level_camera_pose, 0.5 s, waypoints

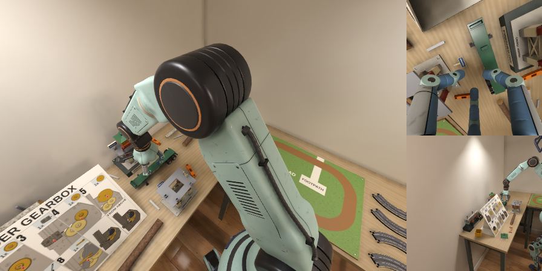R -225 590 353, -4 100 4, 3 -4 100, 38, tips 0 -28 146, 23 13 146, -23 13 146. Base. Camera 719, 0 74 67, 100 0 0
R444648338496600504503496600038t500500500i500500500m500500500 B500500500

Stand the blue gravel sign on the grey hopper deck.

R448669333495600504482495598042t500499501i502501501m498501501
